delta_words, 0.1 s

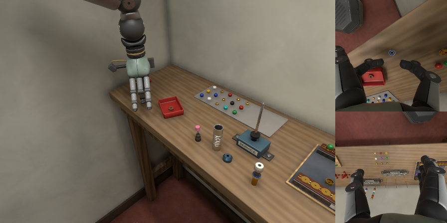R 422 186 -82, 0 100 0, -67 0 74, 126, tips 0 -75 145, 23 74 147, 0 74 147, -23 74 147. L -119 405 633, 0 100 -2, -8 2 100, 33, tips 0 28 129, 23 -101 131, 0 -23 131, -23 -103 129. Base. Camera 442, -5 61 79, 100 7 0

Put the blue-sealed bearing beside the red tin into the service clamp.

R right 0 L down 1 close 3t500497501i500498499m500500500r500500500 B500500500
